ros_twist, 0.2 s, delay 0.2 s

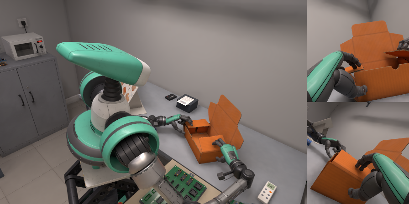R 529 -156 85, 18 71 -68, 16 66 73, 57, tips 15 11 124, 24 84 125, 6 83 125, -10 41 65, -21 39 59. L 503 75 68, 58 -65 -49, -65 -1 -76, 53, tips 15 -13 125, 24 -80 126, 7 -81 125, -10 -40 66, -21 -39 60. Base. Camera -129 -663 843, 39 75 -54, 90 -44 5

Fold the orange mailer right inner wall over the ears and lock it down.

right_twist: {linear: {x: 0.002, y: 0.011, z: -0.022}, angular: {x: -0.21, y: 0.08, z: 0.01}}
right_gripper: {position: 0.054}
right_thumb: {thumb_x: -0.002, thumb_y: 0.029, thumb_z: 0.000}
right_index: {index_x: 0.000, index_y: -0.019, index_z: 0.002}
right_middle: {middle_x: 0.000, middle_y: 0.000, middle_z: 0.000}
right_ring: {ring_x: 0.000, ring_y: 0.000, ring_z: 0.000}
right_little: {little_x: 0.000, little_y: 0.000, little_z: 0.000}
left_twist: {linear: {x: 0.000, y: 0.000, z: 0.000}, angular: {x: 0.00, y: 0.00, z: 0.00}}
left_gripper: {position: 0.038}
left_thumb: {thumb_x: 0.000, thumb_y: 0.000, thumb_z: 0.000}
left_index: {index_x: 0.000, index_y: 0.000, index_z: 0.000}
left_middle: {middle_x: 0.000, middle_y: 0.000, middle_z: 0.000}
left_ring: {ring_x: 0.000, ring_y: 0.000, ring_z: 0.000}
left_little: {little_x: 0.000, little_y: 0.000, little_z: 0.000}
cmd_vel: {linear: {x: 0.000, y: 0.000}, angular: {z: 0.00}}
